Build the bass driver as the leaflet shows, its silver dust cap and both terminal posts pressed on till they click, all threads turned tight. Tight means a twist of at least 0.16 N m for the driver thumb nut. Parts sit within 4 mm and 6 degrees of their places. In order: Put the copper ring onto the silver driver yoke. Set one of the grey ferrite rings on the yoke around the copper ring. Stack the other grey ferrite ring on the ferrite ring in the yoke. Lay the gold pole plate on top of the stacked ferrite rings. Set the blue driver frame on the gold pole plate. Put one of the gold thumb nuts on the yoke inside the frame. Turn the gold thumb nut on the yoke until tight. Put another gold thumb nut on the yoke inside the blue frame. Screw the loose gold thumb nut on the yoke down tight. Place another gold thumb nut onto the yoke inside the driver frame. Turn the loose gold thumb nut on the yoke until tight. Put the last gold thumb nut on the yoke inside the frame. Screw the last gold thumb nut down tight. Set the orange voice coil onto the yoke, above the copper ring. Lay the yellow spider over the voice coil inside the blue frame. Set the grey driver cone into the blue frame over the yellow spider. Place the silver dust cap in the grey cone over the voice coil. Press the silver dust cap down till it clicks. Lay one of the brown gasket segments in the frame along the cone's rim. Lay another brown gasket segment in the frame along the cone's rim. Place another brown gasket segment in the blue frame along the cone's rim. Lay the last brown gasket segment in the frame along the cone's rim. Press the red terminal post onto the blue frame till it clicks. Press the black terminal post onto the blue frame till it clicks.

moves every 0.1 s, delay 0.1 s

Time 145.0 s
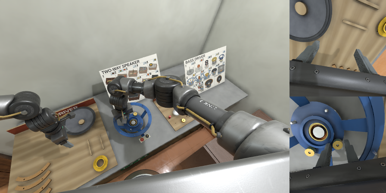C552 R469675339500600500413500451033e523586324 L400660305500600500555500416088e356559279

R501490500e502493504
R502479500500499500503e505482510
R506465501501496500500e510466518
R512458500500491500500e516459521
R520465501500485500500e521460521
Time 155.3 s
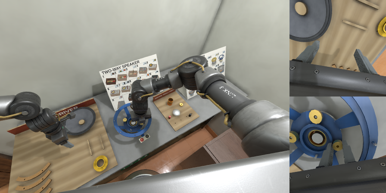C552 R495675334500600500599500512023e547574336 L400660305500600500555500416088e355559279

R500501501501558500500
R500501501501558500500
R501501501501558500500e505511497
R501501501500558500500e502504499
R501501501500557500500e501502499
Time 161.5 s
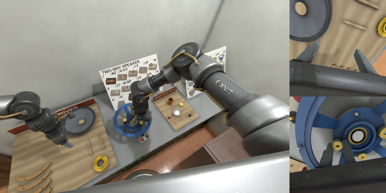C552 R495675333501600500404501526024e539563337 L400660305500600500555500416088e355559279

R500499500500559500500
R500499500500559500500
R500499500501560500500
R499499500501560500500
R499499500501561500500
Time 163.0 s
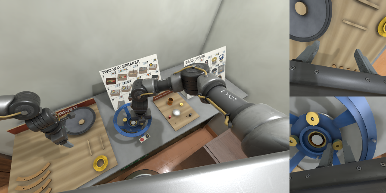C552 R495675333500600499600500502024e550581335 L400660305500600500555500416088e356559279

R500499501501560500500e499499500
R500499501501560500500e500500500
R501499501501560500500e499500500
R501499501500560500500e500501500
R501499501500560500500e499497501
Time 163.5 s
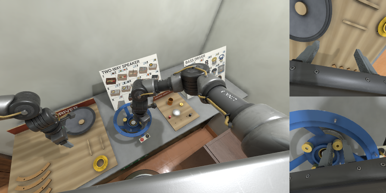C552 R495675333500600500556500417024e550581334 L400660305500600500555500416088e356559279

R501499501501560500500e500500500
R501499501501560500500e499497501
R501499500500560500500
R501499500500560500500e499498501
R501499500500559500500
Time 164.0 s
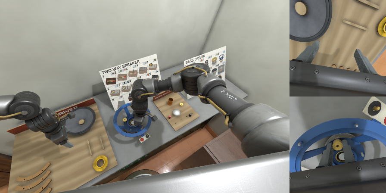C552 R495675333500600500460500408024e550581334 L400660305500600500555500416088e356559279

R501499500500557499510e500505498
R501499500500541500509
R501499500500523500500
hold
hold
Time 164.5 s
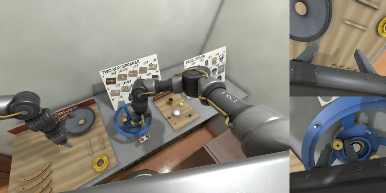C552 R495675334500600500408500461033e551584334 L400660305500600500555500416088e356559279

R499500499
hold
hold
hold
hold
hold
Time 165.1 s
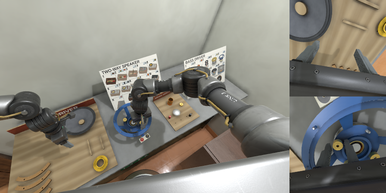C552 R495675333500600500407500463033e551584334 L400660305500600500555500416088e355559279

hold
R500501500
hold
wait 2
R500499500500478500500
R500499500500456500500e495487504
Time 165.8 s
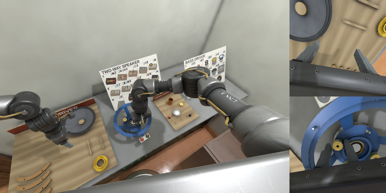C552 R495676333500600500407500463033e551584333 L400660305500600500555500416088e355559279

R500499500500442500500
R500500500500440500500
R500500500500440500500
R500500500500441500500e492482504
R500500500500441500500
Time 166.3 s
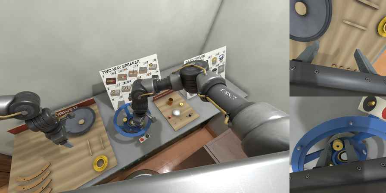C552 R495675333500600500468500405033e549578335 L400660305500600500555500416088e356559279

R501499500500441500500
R500499500500440500500
R500499500500440500500e490482502
R500500499500440500500
R501500500500441500500e492491500
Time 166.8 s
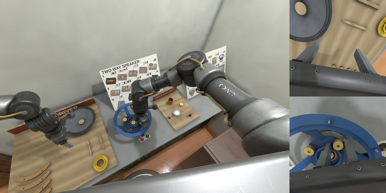C552 R495675333500600500562500421033e544570337 L400660305500600500555500416088e355559279

R500500500500441500500e497496500
R501499500500441500500e499499500
R501500500500440500500e499501500
R500499500500440500500e499499500
R500500500500440500500e500501500
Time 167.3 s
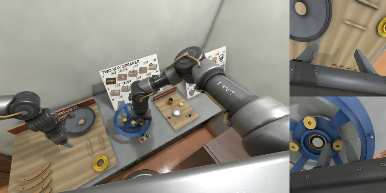C552 R495675333500600500600500508033e542567337 L400660305500600500555500416088e355559279

R500499500500440500500e498500500
R500500500499440500500e500500500
R500500500500440500500e500500500
R500500500500441500500e501501500
R500499500500440500500e501501500
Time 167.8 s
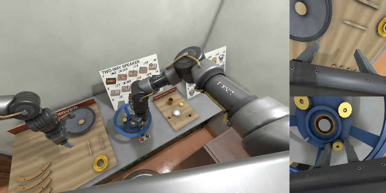C552 R495675334500600500547500588033e542567337 L400660305500600500555500416088e356559279

R501500500500440500500e501502500
R501500500500440500500e499500500
R501500499500440500500e499502500
R500499500500440500500
R500500500499440500500
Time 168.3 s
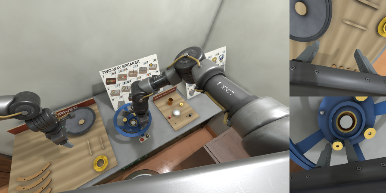C552 R495675333500600500452500588033e542567337 L400661305500600500555500416088e355559279

R500499500500444500467
R500500500500460500500
R500500499500477500500
R500500500
hold
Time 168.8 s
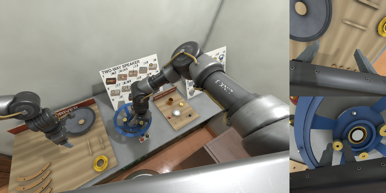C552 R495675333500600500405500530024e539562337 L400660305500600500555500416088e356559279

R500500500500500500500
hold
hold
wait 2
R500500500500522500500
R500500500500544500500
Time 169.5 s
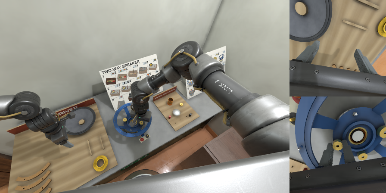C552 R495675333500600500404500528024e539562337 L400660305500600500555500416088e355559279

R500500500500558500500
R500500500500560500500
R500500500500559500500
R500500500500560500500
R500500500500559500500
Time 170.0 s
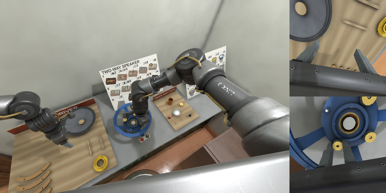C552 R495675333501600500458500591024e544569336 L400660305500600500555500416088e355559279

R500500500500560500500
R500500500501560500500
R500500500501560500500
R500500500501560500500
R500500500501559500500
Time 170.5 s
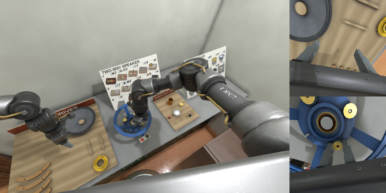C552 R495675333501600500554500584024e548577335 L400660305500600500555500416088e355559279

R500500500501559500500e503508498
R500500500501559500500e501503499
R500500500500559500500e499497501
R500500500500560500500
R500500500500560500500e499498501
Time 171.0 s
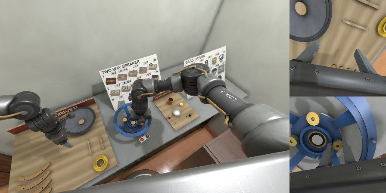C552 R495675333500600500600500503024e550581334 L400660305500600500555500416088e355559279

R500500500500561500500
R500500500501560500500e498497501
R500500500501560500500e499499500
R500500500500559500500e498496501
R500500500500560500500e501500500
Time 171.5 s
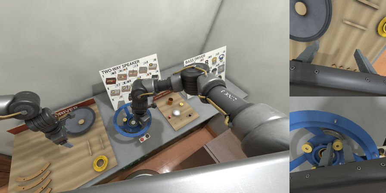C552 R495675333501600500556500417024e550581334 L400660305500600500555500416088e355559279

R500500500500560500500e500500500
R500500500501560500500e501502499
R500500500501559500500e500500500
R500500500501559500500e501503499
R500500500500560500500e500500500
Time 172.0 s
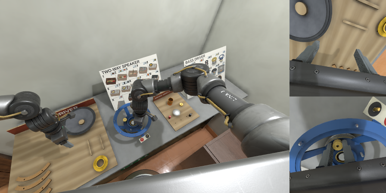C552 R495675333500600500462500408024e550581334 L400660305500600500555500416088e355559279

R500500500500557500510
R500500500500541500500
R500500500500522500500
R500500500500508500500
hold
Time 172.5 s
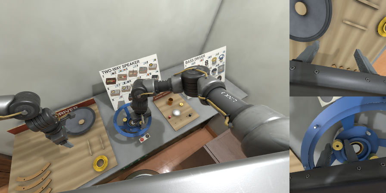C552 R495675333500600500408500460034e550583334 L400660305500600500555500416088e355559279

hold
hold
hold
R500500500500478500500e497491503
R500500500500456500500
R500499500500441500500
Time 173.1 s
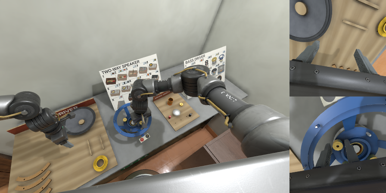C552 R495676333500600500415500447034e550583334 L400660305500600500555500416088e355559279

R500499499500440500500
R500499500500440500500e493483504
R500500500500440500500
R500499500500441500500
R500499500500441500500e490484502
